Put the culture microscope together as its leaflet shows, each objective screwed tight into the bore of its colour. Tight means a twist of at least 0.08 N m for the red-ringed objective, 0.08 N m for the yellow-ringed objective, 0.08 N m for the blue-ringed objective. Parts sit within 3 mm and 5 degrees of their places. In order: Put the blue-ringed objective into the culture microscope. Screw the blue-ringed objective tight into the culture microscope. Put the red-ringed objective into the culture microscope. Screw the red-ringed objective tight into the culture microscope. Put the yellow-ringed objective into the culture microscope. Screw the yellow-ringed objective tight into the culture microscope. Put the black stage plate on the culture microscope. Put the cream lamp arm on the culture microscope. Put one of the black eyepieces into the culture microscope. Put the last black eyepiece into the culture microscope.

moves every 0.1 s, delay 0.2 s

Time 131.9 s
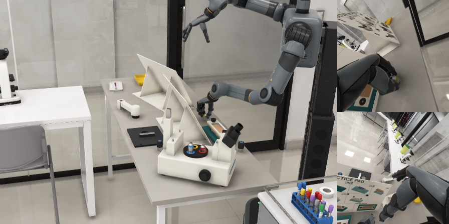C523 R533639824500600501402500520096t517487622i529606623m506607625r482607621e598597899 L552753842500600500569500428018t517472624i525437625m506437625r487460566e620687754

Lt501489497r500500497
hold
Li500505499m500504498r500500497
Lt501492498r500500497
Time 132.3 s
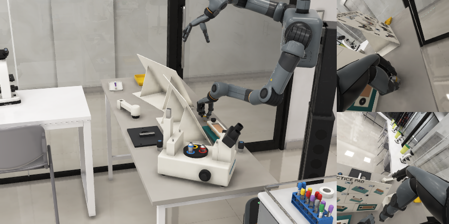C523 R533639824500600501402500520096t517487622i529606623m506607625r482607621e598597899 L552754842500600500569500428016t517470623i525437624m506437625r487460564e620687754

hold
L500499500r500500497
L500497500
L501492500
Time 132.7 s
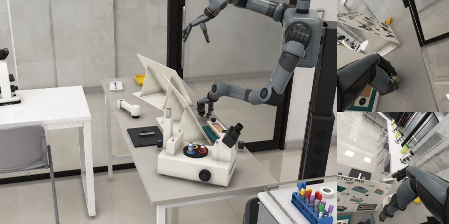C523 R533639824500600501402500520096t517487622i529606623m506607625r482607621e598597899 L552753842500600500569500428016t517470623i525437625m506437624r487460561e620687754

L501483498500498500500m500504499r500499498
L503473495499495500500
L507464486500489500500
L510459475500483500500t501490497i500506498m500505498r500499499
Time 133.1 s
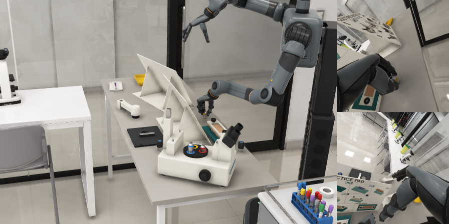C523 R533639824500600501402500520096t517487622i529606623m506607625r482607621e598597899 L552747841500600500572500430016t517470623i525437625m506437625r487459558e621687752

L513462465500479500500t501488497m500506498r500499499
L513467458500478500500i499507498
L511472454499478499500r500499499
L509476452499479499500e527499483
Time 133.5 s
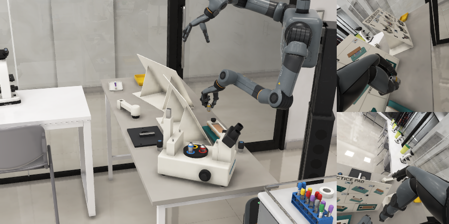C523 R533639824500600501402500520096t517487622i529606623m506607625r482607621e598597899 L558729825499600501590501456016t517470623i525438624m506437625r487458557e634689745

L506479451499479499500
L504480449499479499500
L502481448499479500500
L500482448499479500500
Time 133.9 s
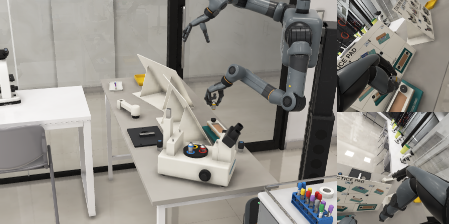C523 R533639824500600501402500520096t517487622i529606623m506607625r482607621e598598899 L560720807500600501598500482016t517470623i525438625m506437625r486457556e646689739

L498484448500478499500
L495485448500478499500e512497495
L492486447499479500500
L490487447499479500500
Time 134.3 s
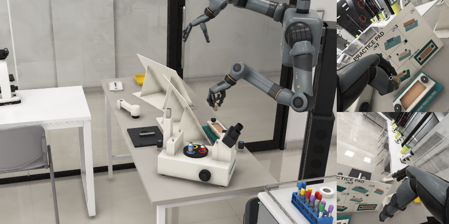C523 R533639824500600501402500520096t517487622i529606623m506607625r482607621e598597899 L559713784500600501599500514016t517470623i525438625m506437625r486457556e654687736

L489488448499479499500
L488489449499479499500
L485490449499479500500e489501501
L483491449499479500500e485501500
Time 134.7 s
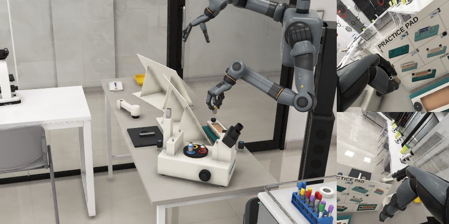C523 R533639824500600501402500520096t517487622i529606623m506607625r482607621e598597899 L554707762500600500590500543016t517470623i525438625m506437625r486457556e654687736

L482492450500479500500e480501501
L480493450500478500500e476501501
L478495450499479500500e472500500
L477497451499479499500e470498499
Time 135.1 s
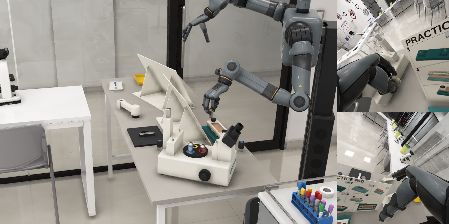C523 R533639824500600501402500520096t517487622i529606623m506607625r482607621e598597899 L545703737500600501569500572016t517470623i525438625m506437625r486457556e647688736

L475500453499479500500e468496499
L474504454499479500500e467494498
L474512457500479500500
L475520461500479500500
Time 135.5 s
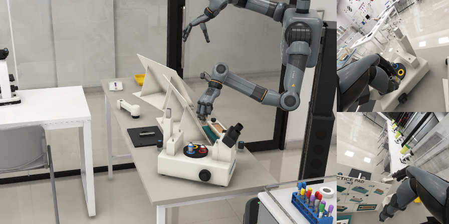C523 R533639824500600501402500520096t517487622i529606623m506607625r482607621e598597899 L536704719500600500547500588016t517470623i525438625m506437625r486457556e633686736

L483527474499485500500
L491529488499492500500
L497524496
L500517500499499501500
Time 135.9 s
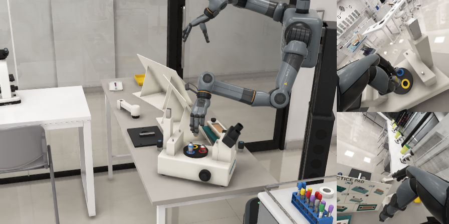C523 R533639824500600501402500520096t517487622i529606623m506607625r482607621e598597899 L528715707501600501525499597016t517470623i525438625m506437625r486457556e624684738

L501510501
hold
L500501500
L500501500
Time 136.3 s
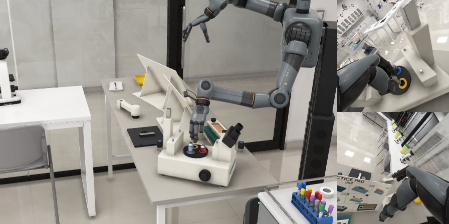C523 R533639824500600501402500520096t517487622i529606623m506607625r482607621e598597899 L528719707500600500525500597016t517470623i525438625m506437625r486457556e624685738

hold
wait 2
L499503501
L498507502500500501500
L498509502
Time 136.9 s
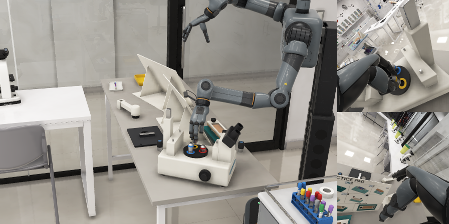C523 R533639824500600501402500520096t517487622i529606623m506607625r482607621e598597899 L528719707500600500525500597016t517470623i525438625m506437625r486457556e624685738

L498509501499500501500
L499507500
L501506498
L502505497
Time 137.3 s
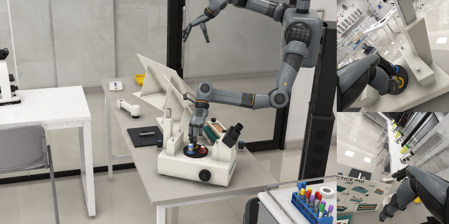C523 R533639824500600501402500520096t517487622i529606623m506607625r482607621e598597899 L527723708499600499525501597016t517470623i525438625m506437625r486457556e625685739

L502505497500501500500
L501503498500508500500
L501503499500517500500e516499486
L501503499500531501500
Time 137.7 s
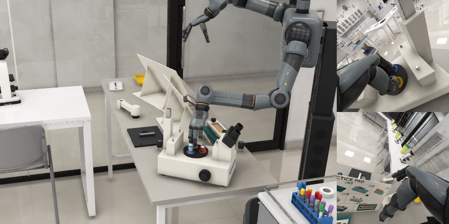C523 R533639825500600501402500520096t517487622i529606623m506607625r482607621e598597899 L528725707498600499530501595016t517470623i525438624m506438624r486457556e626685738

L501503499501544501500
L501502499501551500500
L501502499500554500500e526477456
L501503499500554501500
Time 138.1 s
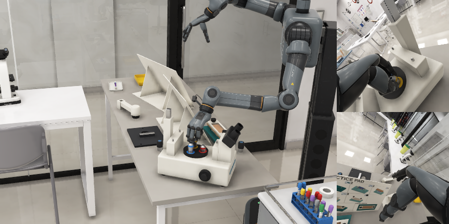C523 R534639825500600501402500520096t517487622i529606623m506607625r482607621e598597899 L528725707498600501577501563016t517470623i525438624m506438624r486457556e638682726

L501503499501553501500
L501503499501551500500
L501503498501550500500
L501503498501548500500e474474484
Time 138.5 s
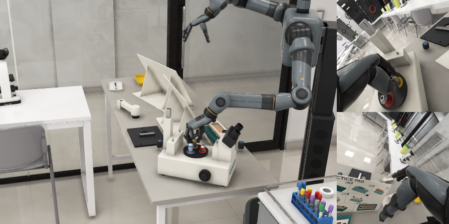C523 R534638824500600501402500520096t517487622i529606623m506607625r482607621e598597899 L528725707499600501600501500016t517470623i525438624m506438624r486457556e640667707

L500503499501548501500
L500502500501542501500
L499502500501529501500
L499502500501517500500
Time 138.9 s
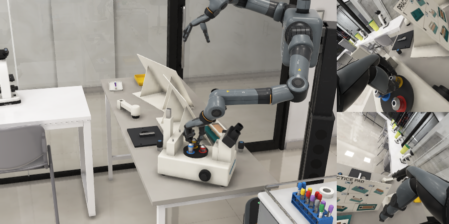C523 R534639825500600501402500520096t517487622i529606623m506607625r482607621e598597899 L528725707500600502572501430015t517470623i525438624m506438624r486457556e628659704

L500502500500509500500
hold
L499502500
hold
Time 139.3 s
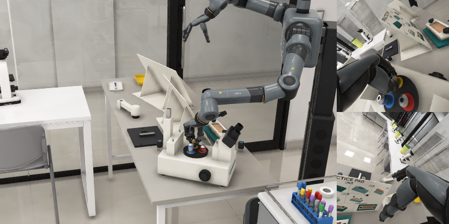C523 R534639824500600501402500520096t517487622i529606623m506607625r482607621e598597899 L528725707500600502560501420015t517470623i525438624m506438624r486457556e623658705

hold
L500499500499503500500t500494499i500503499m500503499
L501496500498505500500t500501500i500501500m500501500
L501496500499497500500i500499500m500499500
